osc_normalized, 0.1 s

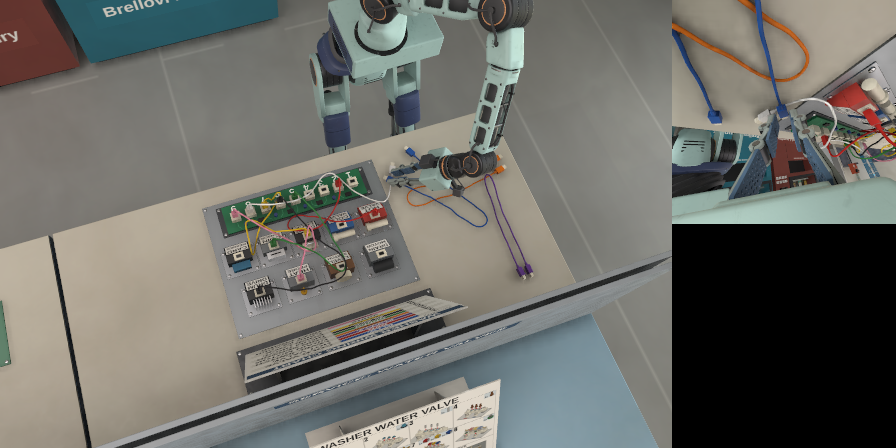R 401 -82 42, -41 -49 -76, 77 -64 -1, 21. Base. Camera 1022 -540 1550, -33 15 -93, 34 94 3

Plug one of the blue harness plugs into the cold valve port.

[-0.002, -0.002, -0.015, 0.000, 0.000, 0.000, 0.70, 0.000, 0.000, 0.000]
